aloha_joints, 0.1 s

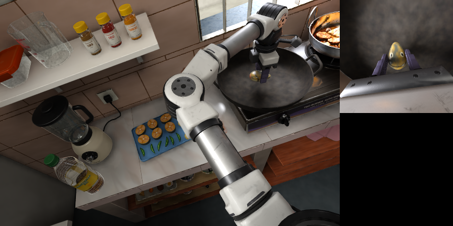R joints -17 102 92 85 78 89 35, 758 -246 820, 0 0 -100, -98 21 0, 47. Torso joints 490. Base. Camera 288 102 1382, 62 3 -78, -25 -94 -24
[-0.305, 1.777, 1.608, 1.485, 1.362, 1.556, 0.612, 0.43, 0.490, 0.000, 0.000, 0.000]

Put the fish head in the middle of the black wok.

[-0.309, 1.750, 1.633, 1.500, 1.388, 1.525, 0.606, 0.42, 0.490, 0.000, 0.000, 0.000]
